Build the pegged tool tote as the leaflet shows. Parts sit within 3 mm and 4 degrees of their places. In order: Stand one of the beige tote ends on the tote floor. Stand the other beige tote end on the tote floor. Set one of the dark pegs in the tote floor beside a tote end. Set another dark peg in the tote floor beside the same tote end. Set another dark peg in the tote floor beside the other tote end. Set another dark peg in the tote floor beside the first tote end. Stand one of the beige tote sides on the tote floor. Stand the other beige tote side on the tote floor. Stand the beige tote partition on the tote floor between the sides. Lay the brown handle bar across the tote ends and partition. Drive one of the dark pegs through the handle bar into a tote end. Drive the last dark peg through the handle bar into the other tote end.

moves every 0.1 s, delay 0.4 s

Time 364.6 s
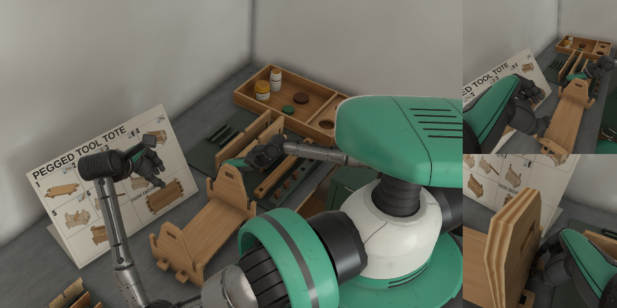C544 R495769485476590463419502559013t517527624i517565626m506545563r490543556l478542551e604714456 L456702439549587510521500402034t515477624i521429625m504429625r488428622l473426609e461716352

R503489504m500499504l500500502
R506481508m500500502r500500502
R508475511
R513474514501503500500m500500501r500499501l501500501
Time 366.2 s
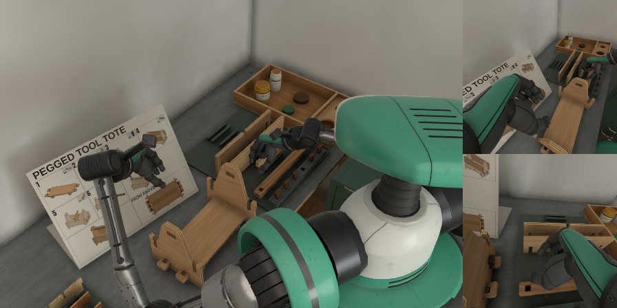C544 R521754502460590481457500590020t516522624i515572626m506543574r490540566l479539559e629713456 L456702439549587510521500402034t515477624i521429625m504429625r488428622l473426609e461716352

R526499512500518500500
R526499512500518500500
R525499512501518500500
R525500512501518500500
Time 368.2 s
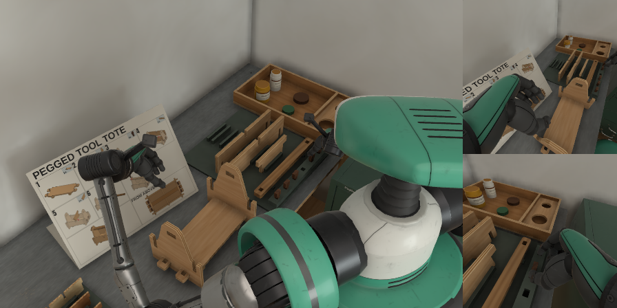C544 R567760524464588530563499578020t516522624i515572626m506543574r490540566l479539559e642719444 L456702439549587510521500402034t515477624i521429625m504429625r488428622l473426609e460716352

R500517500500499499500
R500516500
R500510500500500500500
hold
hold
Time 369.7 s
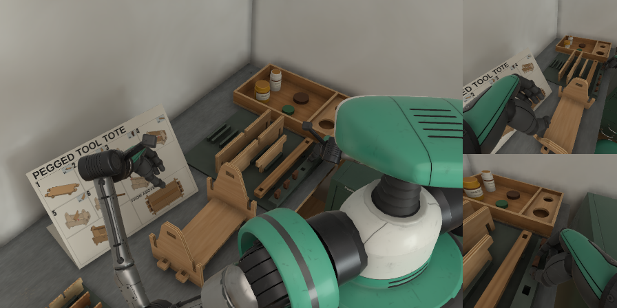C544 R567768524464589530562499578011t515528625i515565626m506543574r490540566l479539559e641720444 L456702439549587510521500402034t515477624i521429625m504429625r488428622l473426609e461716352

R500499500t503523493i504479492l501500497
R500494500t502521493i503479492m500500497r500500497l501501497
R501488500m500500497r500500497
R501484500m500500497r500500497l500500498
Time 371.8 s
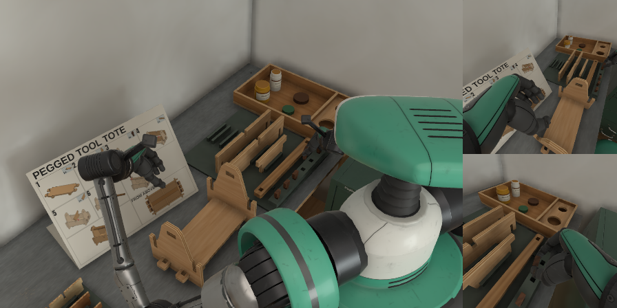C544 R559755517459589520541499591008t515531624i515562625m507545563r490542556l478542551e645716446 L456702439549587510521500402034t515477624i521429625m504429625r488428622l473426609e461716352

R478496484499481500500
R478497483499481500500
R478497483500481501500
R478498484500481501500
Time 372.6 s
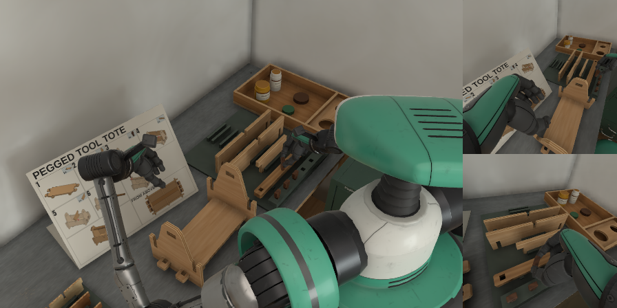C544 R539752502455589493485500599008t515531624i515562625m507545563r490542556l478542551e645712449 L456702439549587510521500402034t515477624i521429625m504429625r488428622l473426609e461716352

R478499483500481500500
R477499483500481500500
R477500484500481500500
R477500484499482501500
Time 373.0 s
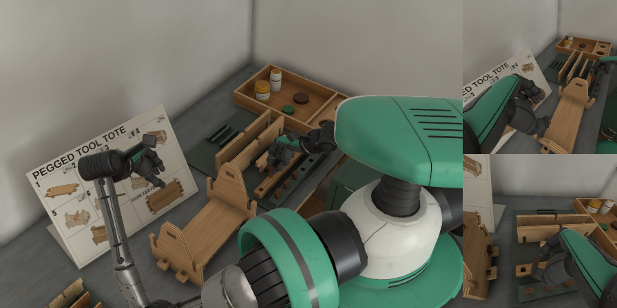C544 R529751495459589479457502590008t515531624i515562625m507545563r490542556l478542551e641711453 L456702439549587510521500402034t515477624i521429625m504429625r488428622l473426609e461716352

R478501483499482501500
R480507484500485500500
R483513485500489500500
R489518488500494500500
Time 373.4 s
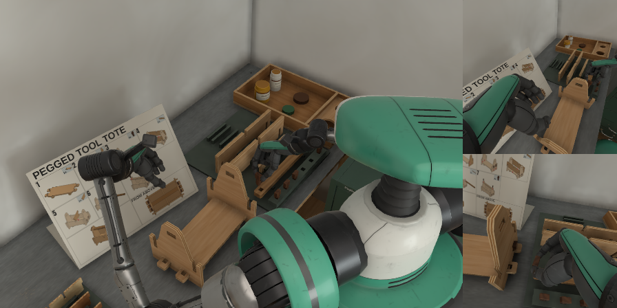C544 R519751487467589468433502574008t515531624i515562625m507545563r490542556l478542551e634710457 L456702439549587510521500402034t515477624i521429625m504429625r488428622l473426609e460716352

R494518493
R498511497
hold
hold
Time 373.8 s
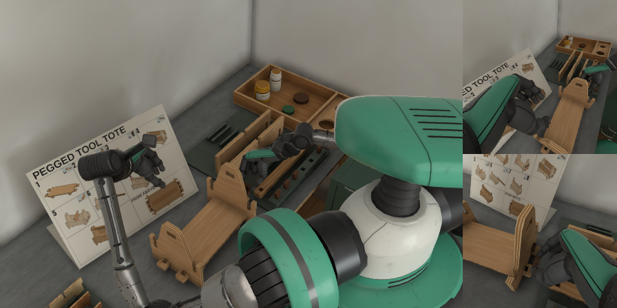C544 R511756480474588461419503559008t515531624i515562625m507545563r490542556l478542551e625711458 L456702439549587510521500402034t515477624i521429625m504429625r488428622l473426609e460716352

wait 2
R499501499497500503500
R498503498494500505500
R498504497493500505500
R498504496494500504500
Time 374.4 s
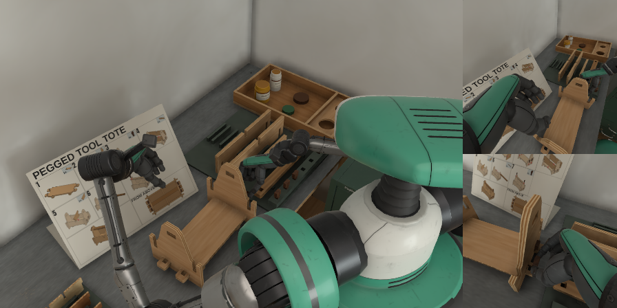C544 R510759479474588461419502559008t515531624i515562625m507545563r490542556l478542551e623713457 L456702439549587510521500402034t515477624i521429625m504429625r488428622l473426609e461716352

R498505496
R498506497500500500500
R499507498502500499500
R499506498502500499500
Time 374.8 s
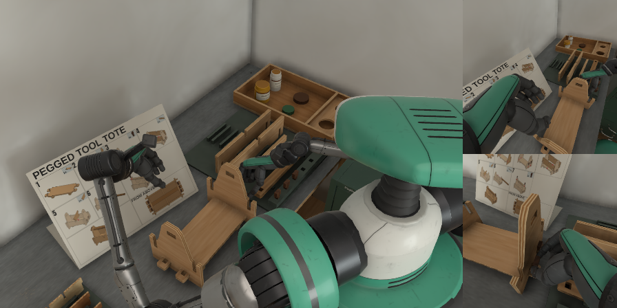C544 R509760478469584455419502559008t515531624i515562625m507545563r490542556l478542551e624715456 L456702439549587510521500402034t515477624i521429625m504429625r488428622l473426609e461716352

hold
R500501500501500500500
hold
hold
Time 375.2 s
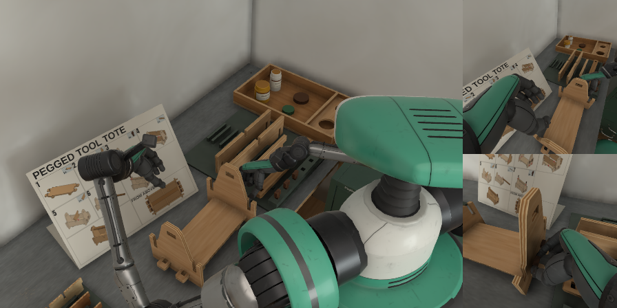C544 R509763476469583454419502558008t515531624i515562625m507545563r490542556l478542551e623716455 L456702439549587510521500402034t515477624i521429625m504429625r488428622l473426609e461716352

hold
R500502499503500498500
R499505498505500496500
R499507498505500496500
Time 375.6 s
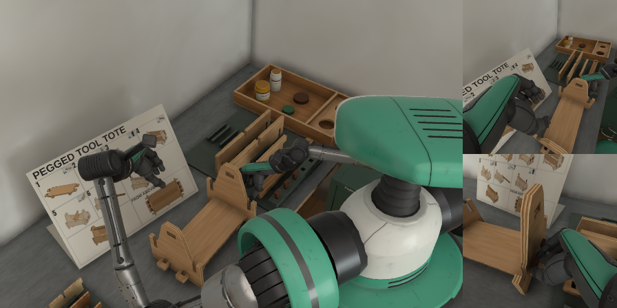C544 R508764476469584455419501558008t515531624i515562625m507545563r490542556l478542551e623716455 L456702439549587510521500402034t515477624i521429625m504429625r488428622l473426609e461716352

R499509498
R499508499502500499500
R499506499
R500503499
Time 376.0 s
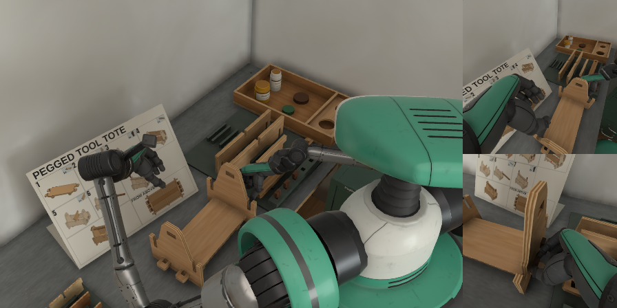C544 R509765476472586458419502558008t515531624i515562625m507545563r490542556l478542551e622716455 L456702439549587510521500402034t515477624i521429625m504429625r488428622l473426609e461716352

R500502499
hold
hold
Rt501516495i503484495r500501500
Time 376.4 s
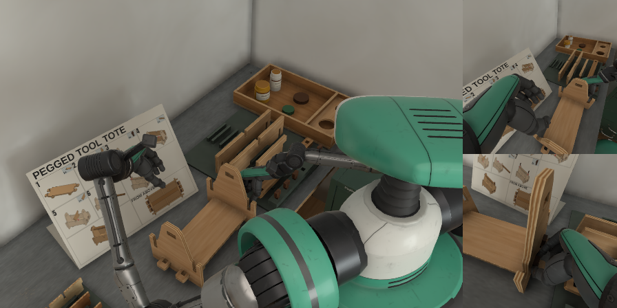C544 R508769476474588461419502559008t515531624i515562625m507545563r490542556l478542551e621717454 L456702439549587510521500402034t515477624i521429625m504429625r488428622l473426609e461716352

Rt500505499i501495499
Rt500499500i500501500r500499500
Rt500499500r500499500
Rt500498500i500501500
Rt500498500i500502500
Rt500494500i500506500m500500502r500500501l500499501
Rt501493500i500508500r500498503l501497503
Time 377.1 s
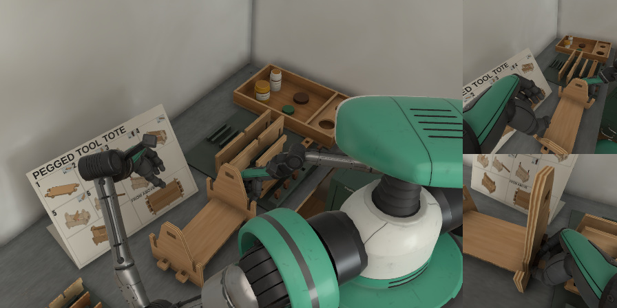C544 R508769476474588461419502559010t515529624i515563625m507545563r490542556l478542551e621717454 L456702439549587510521500402034t515477624i521429625m504429625r488428622l473426609e461716352

Rt501496500i500509500m500498507r500499506l500499504
Ri500507500m500498508l500499503
R500498500m499499507r500500503l501500505
R502492502m499500505r500500505l501499505
R504484506t500503500i500498500r500500504e505491507
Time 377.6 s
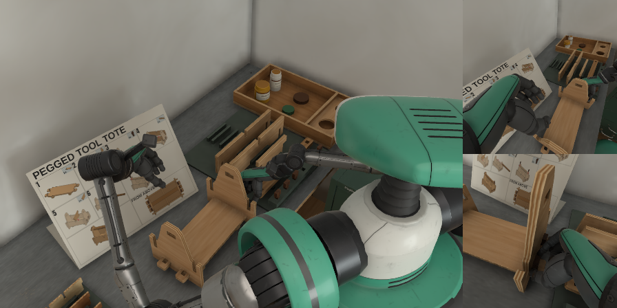C544 R508769476474588461419502559018t515524624i515568625m507545564r490541557l478540552e621717454 L456702439549587510521500402034t515477624i521429625m504429625r488428622l473426609e461716352

R506478510t501509498i501492499m500500499r500500501l500501500
R508475512t501515497i501485498m500500497r500500497l500500497
R508477511t500496501i500499501m500500501r500500501l500500501
R506480509r500500502l500500502
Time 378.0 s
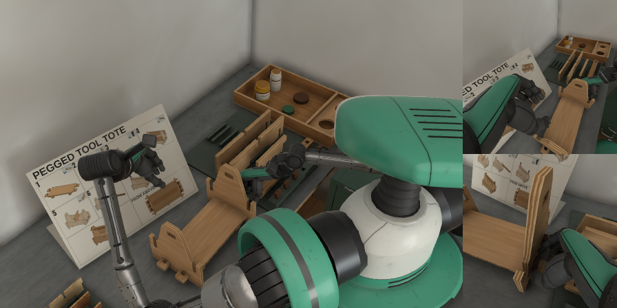C544 R508768476474588461419502558022t515522624i515575625m506543573r490540564l479539558e621717455 L456702439549587510521500402034t515477624i521429625m504429625r488428622l473426609e461716352

R504489505t499490502i499506501l500500502
hold
hold
hold
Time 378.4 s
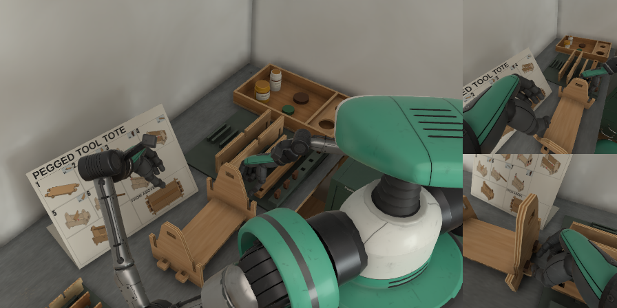C544 R511758480473588461419501559007t516532623i516565624m506543572r490540564l479539557e625712458 L456702439549587510521500402034t515477624i521429625m504429625r488428622l473426609e461716352

hold
hold
Rt500498500i500504501m500500502
Rt500489502i501511502m499502516r500498509l500500502
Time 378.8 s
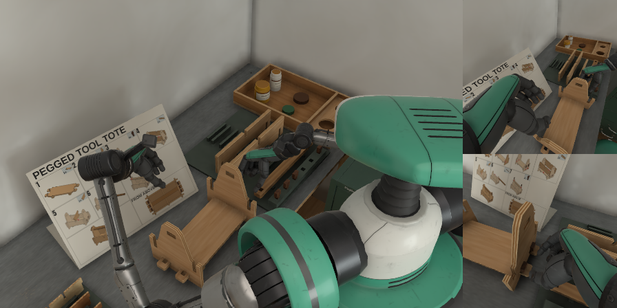C544 R512755482474588461419502559020t515522625i515571625m506543574r490540566l478539560e625711459 L456702439549587510521500402034t515477624i521429625m504429625r488428622l473426609e461716352

Rt500479501i502523501m498521539r498507535l502497519
Rt500471498i502527498m498545546r497539553l498517543
Rt500476497i503518498m499554532r496558543l493553543
Ri504510498m500538510r499556517l490563521
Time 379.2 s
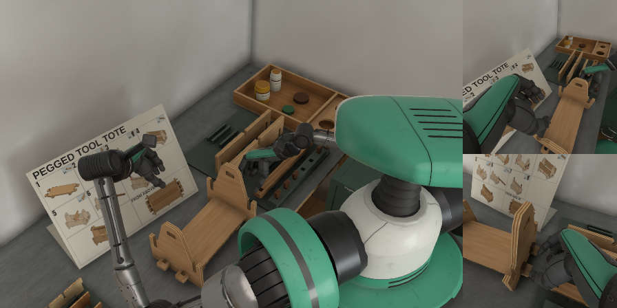C544 R512755482474588461419502559021t515522625i515572626m506543575r490540566l478539560e625711459 L456702439549587510521500402034t515477624i521429625m504429625r488428622l473426609e461716352

Ri503505499m500519500r501531501l495541500
Rm500510499r501514498l501515495
Rl502506497
Rl501505498
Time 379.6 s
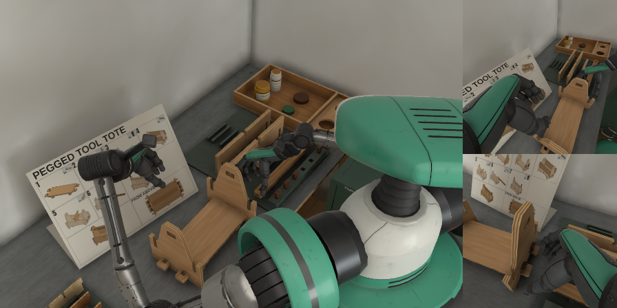C544 R512755482474588461419502559084t515493624i518601625m504584625r487574621l476558605e625711459 L456702439549587510521500402034t515477624i521429625m504429625r488428622l473426609e461716352

Rl499504498 Lt500503500i499496501m500502499
Lt500512502i498486503m500515490r500508497l501504500
Lt500524501i496477501m501526471r501524481l504521492
Lt500529499i495474498m502522459r502530461l507534474
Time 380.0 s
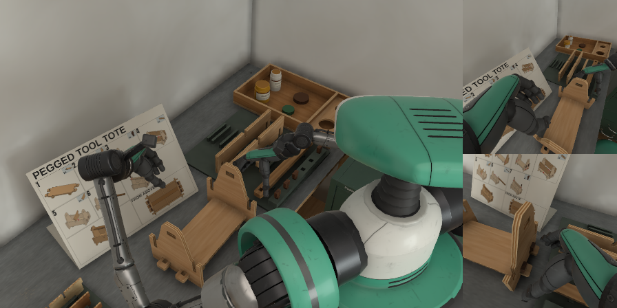C544 R512755482474588461419502559096t515487623i521605624m504605625r487606622l473600604e625711459 L456702439549587510521500402034t515477624i521429625m504429625r488428622l473426609e461716352

Lt501522497i497480496m502511464r502521452l505528458
Li498489497m501501481r501508470l502512465
Lm500501492l500501481
Lm500500497r500500498
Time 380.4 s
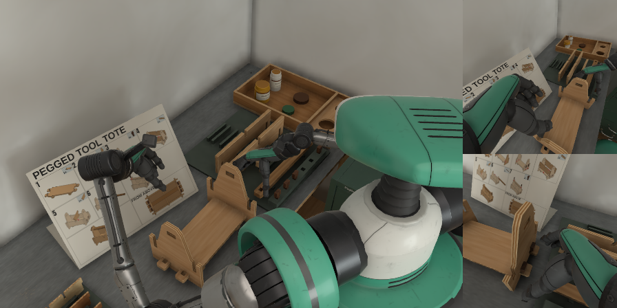C544 R512755482474588461419502559096t515488623i521605624m504606625r488607622l472604602e625711459 L456702439549587510521500402045t514490626i519414628m505446612r488440615l474434608e461716352

Rt500507502i500498501m500499500r500498500l500499501 L501500500t500499501i500502501r500499496l500499495
R506498505t500512502i500493501m500493500r500493500l501495503 L507502501500502500500t500493501i500508502m500500499
R513495511501501501500t500516501i500488501m500488500r500488500l501492504 L515505501500504500500t500487501i500511501
R521492519502502502500t500512500i500488500m500488500r500489500l500492504 L525509502500506501500t500487501i500512501
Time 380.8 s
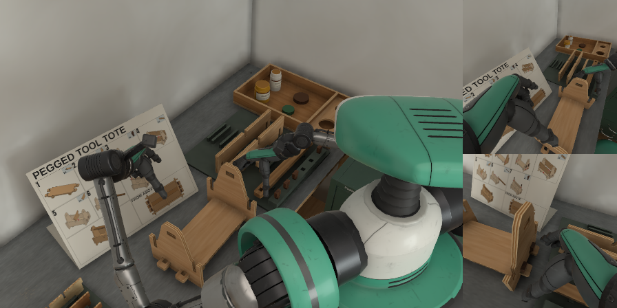C544 R512755482474588461419502559096t515488623i521605624m504606625r488607622l472604602e625711459 L456702439549587510521500402071t515511623i515395624m506456576r490461570l479462565e461716352

R527489524502503502500t500509500i500489500m500488500r500488500l500492504 L533512504501508501500i500511500
R533487529502504502500t500511500i500489500m500488500r500488500l500492503 L540514505501510501500i500512500
R536486532503504502500t500513500i500489500m500488500r500488500l500490502 L544517505501511501500t500497498i500511499
R538485534503503503500t500511500i500489500m500488500r500488500l500488501 L546519507501511501500t500491500i500511500
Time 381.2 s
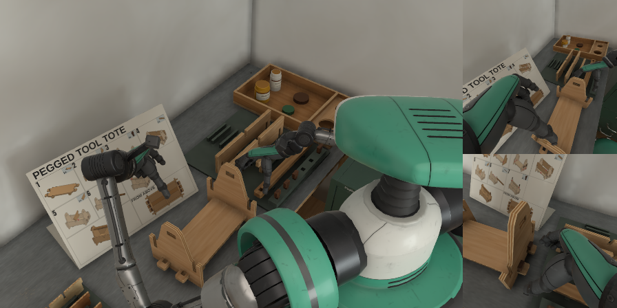C544 R515754484473588462419501559083t515499625i521597626m504599625r488599622l472599605e628710459 L459703440549587509518500402061t515506624i515403626m506456574r490460567l478461560e461716352

R538485534503503503500t500509500i500488500m500488500r500488500l500488500 L546519509501512501500t500489500i500511500
R538486535503504502500t500505500i500492500r500492500 L546520511500512502500t500489500i500505500
R538485535503504502500t500504499i500497499m500499499r500494500l500493500 L545521514501512502500t500490500i500504500
R538485535503504503500t500499500i500498500m500499500r500499500l500499500e518486498 L542522517501512501500t500501500e514510517
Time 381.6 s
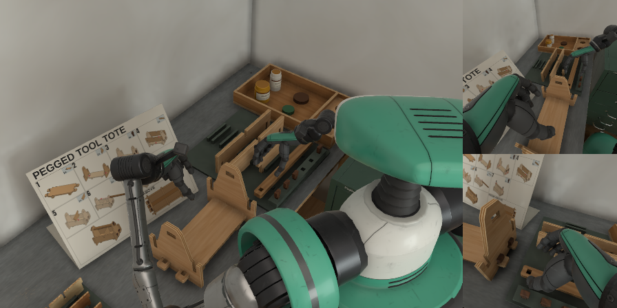C544 R529749496468589467423496563054t515513625i521582626m504583625r488584622l472588609e638706458 L475709441548588503505501400044t516496625i515418625m506457574r490460566l478461560e466721352

R538485534503504503500t500501500i500499500m500499500r500497500l500496500 L540522519501512501500t500490498i501515497m500500498r500499498l501500499
R538485534503504502500t501508499i500495500m500497500 L540523521501511501500t500497500i500501500m500499500r500499500l501500500
R538486534502504502500t500501500i500499500m500499500r500499500l500499500 L539524523501511502500t500498500i500499500m500500501
R535487532502504502500t500503500i500498500m500499500r500499500l500499500 L535525527501512502500t499500500i499493501r500500501
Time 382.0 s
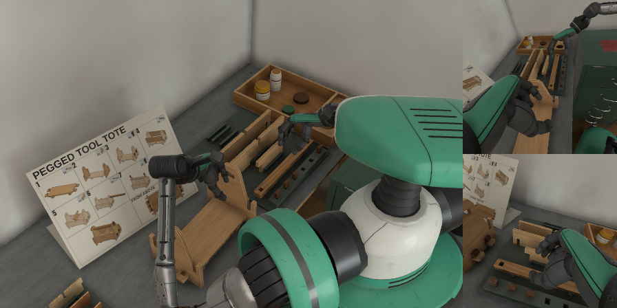C544 R545742511463589473427490567034t515522624i521571625m504572625r488572622l472575609e648701456 L495719446545589495486501401026t515483625i515427625m506457574r490460566l478461560e470724355

R532488529503503502500t500509498i500495499m500496499 L532524531501512502500t500499500
R525490523502503502500t500499500i501500500m500500501 L528525534501511501500
R518493517501502501500t500497500m500499500 L523525538502511501500
R510496509501501501500t500495501 L519525540502511502500
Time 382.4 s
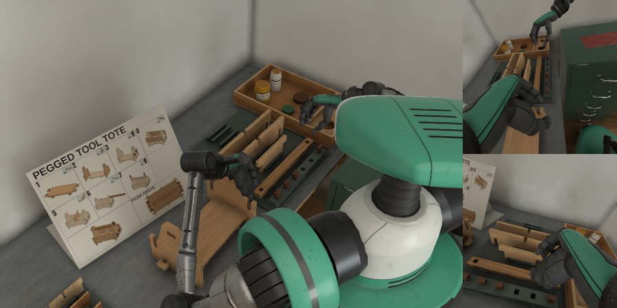C544 R562736526458588479431484571028t515526624i521568625m504571625r488569622l472572609e654696455 L513729455542590487469501405020t515479624i516431625m506456574r490459566l479461560e476727365

R503498503i500501500m500499500 L516524541501511502500e506479540
L511525535501509501500e500477534
R500499500 L506527526501506501500e505484524
L503525515501503501500
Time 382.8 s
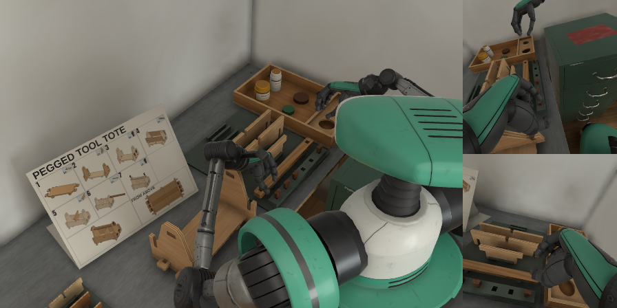C544 R574731536455588484435480573026t515527624i521567625m504570625r488569622l472571609e655695455 L526740469537591481452501413020t515478624i515429625m506457575r490460566l479461560e483726380

L501519507
L499512502
hold
hold
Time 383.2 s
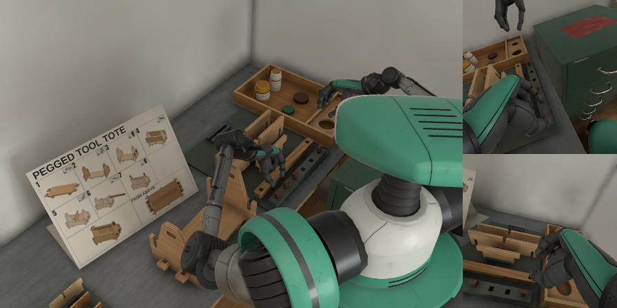C544 R574731537454587484435479573028t515525624i521568625m504569625r488569622l472571609e655695455 L532752483532592476439500421020t515477624i515429625m506457575r490460566l479461560e486718395

hold
L501506501
L503512502501499500500
L502518502
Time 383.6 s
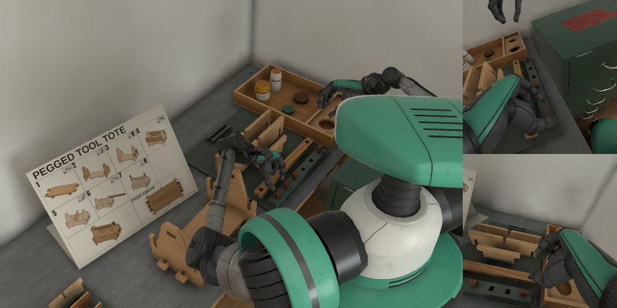C544 R575731537454587484435479573028t515525624i521568625m504569625r488569622l472571609e655695455 L532757485531592476438501421020t515477624i515429625m506457575r490460566l479461560e488718396

L500520501
L500519500
L501514500
L500509499
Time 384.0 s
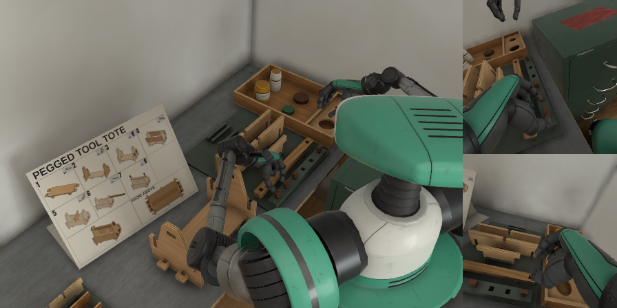C544 R575731537454587484435479573028t515525624i521568625m504569625r488569622l472571609e655695455 L533760486532592477439501421020t515477624i515429625m506457575r490460566l479461560e489718396

hold
hold
hold
hold
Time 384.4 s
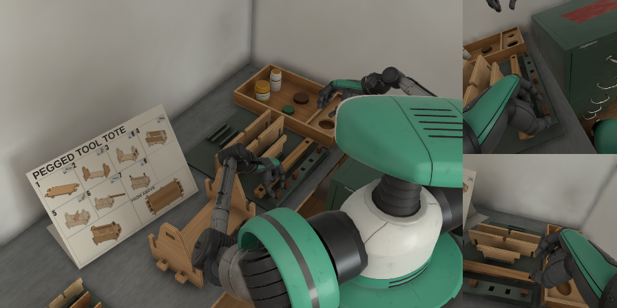C544 R575731537454587484435479573028t515525624i521568625m504569625r488569622l472571609e655695455 L533767486532592478439502421020t515477624i515429625m506457575r490460566l479461560e491719397

hold
hold
hold
hold
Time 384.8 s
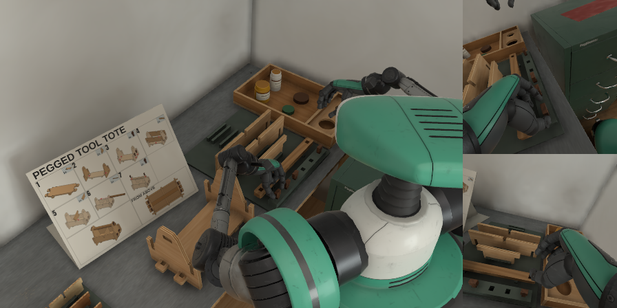C544 R575731537454587484435479573028t515525624i521568625m504569625r488569622l472571609e655695455 L533768486532592478439502421020t515477624i515429625m506457575r490460566l479461560e491719396

Lt500496500i500504500
Lt500490500i500509500
Lt500497500i500502500
Lt500491498i501508498m500500498r500500498l500500498
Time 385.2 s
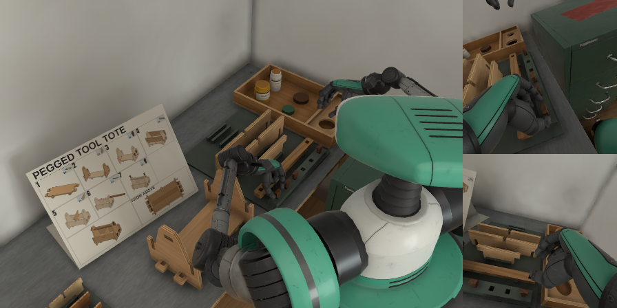C544 R575731537454587484435479573028t515525624i521568625m504569625r488569622l472571609e655695455 L533768486531592478439502421020t515477624i515429625m506457575r490460566l479461560e491719396

Lt500498500i500503500m500499500r500500499l500501500
Lt500500501i500500501
Lt501494499i501505499m500500499l501500500
Lt501485495i502514495m500500497r500500497l500499498
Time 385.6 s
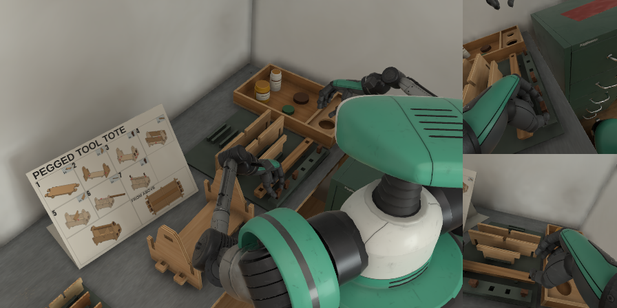C544 R575731537454587484435479573028t515525624i521568625m504569625r488569622l472571609e655695455 L533768486531592478439502421011t515471624i515434625m506457574r490460566l479461560e491719396

Lt502479492i503520492l501500497
Li503518493m500500497r500500497l501500497
L499498500t502478492i503519493m500500497r500500497
L499493500m500500497l500500498
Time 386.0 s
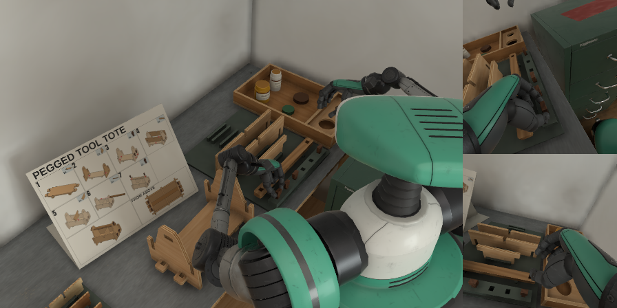C544 R575731537454587484435479573028t515525624i521568625m504569625r488569622l472571609e655695455 L533768486531592478439502421009t516470624i516436625m506456573r490460565l479461559e491719396

L499486500t502479493m500500497r500500497l500500498
L500482500m500500497l500500498
L501481500m500500497r500499497l500499498
L500483500
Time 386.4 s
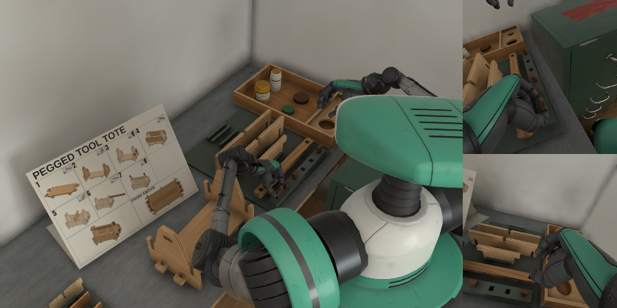C544 R575731537454587484435479573028t515525624i521568625m504569625r488569622l472571609e655695455 L533768486531592477439501421007t515468624i516437624m506456569r490460561l479461556e491719396

L500488500m500500497l500499498
L500494500
Lm500499498r500499499l500499499
hold
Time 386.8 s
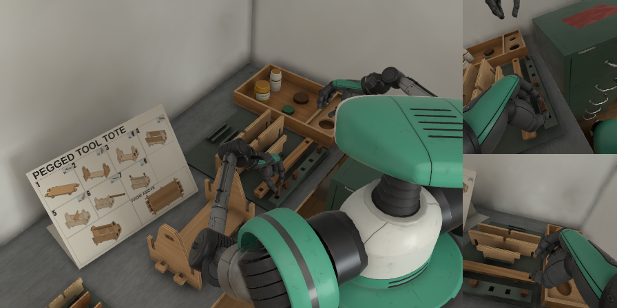C544 R575731537454587484435479573028t515525624i521568625m504569625r488569622l472571609e655695455 L533760486531592478439501420007t515468624i516437624m506456565r490459558l479460553e490719396

hold
L500490499500498500500r499499499l500499499
L500480499500495500500
L499470499500493500500
L500462499500491500500e488496497
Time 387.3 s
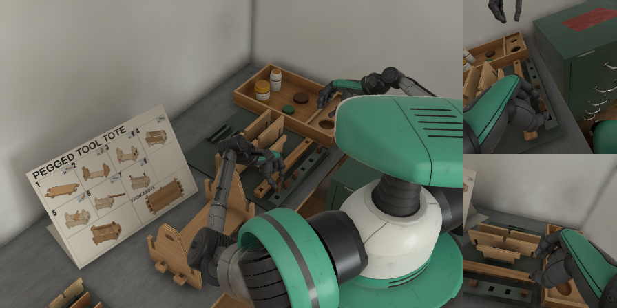C544 R575731537454587484435479573028t515525624i521568625m504569625r488569622l472571609e655695455 L533758486532592478439501420007t515468624i516437624m507455563r490458557l478459551e489718396

L500454499500489500500e480489498
L499449498500488500500e480487500
L496448495500487500500e484489499
L492450492500486500500
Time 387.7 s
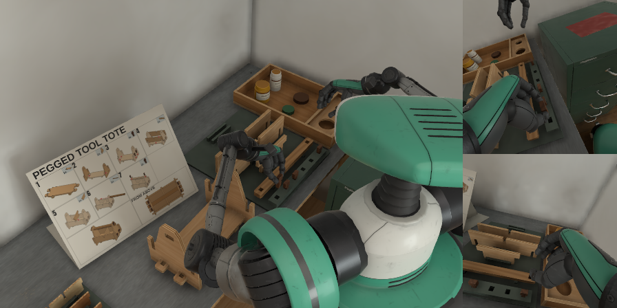C544 R575731537454587484435479573028t515525624i521568625m504569625r488569622l472571609e655695455 L533750486533592480445501417008t515468624i516437624m507455563r490458556l478458551e487718395

L482454486500484500500
L474462478500483500500
L467474472500484500500
L462486468500486500500
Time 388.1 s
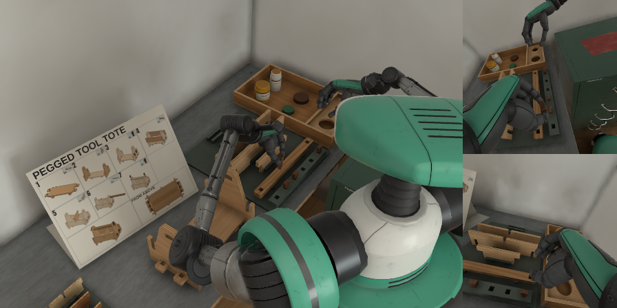C544 R575731537454587484435479573028t515525624i521568625m504569625r488569622l472571609e655695455 L532729485536592487461502408008t515468624i516437624m507455563r490458556l478458550e479714395

L459494466500487499500
L458499466499487499500
L458501466499488500500
R500500500 L459501466499488500500
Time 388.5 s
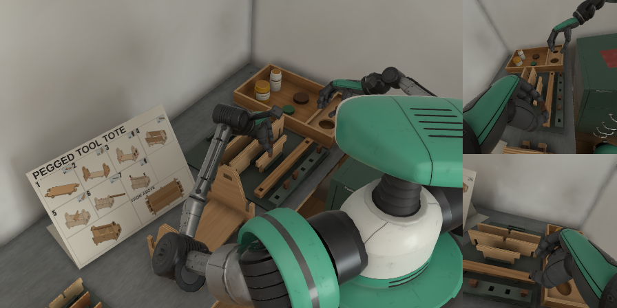C544 R575731537454587484435479573028t515525624i521568625m504569625r488569622l472571609e655695455 L521712477537593497485503401008t515468624i516437624m507455563r490458556l478458550e470712387

L459501466499488500500
L458501466500488500500
L458500465500488500500
L458500466499488500500e498490451
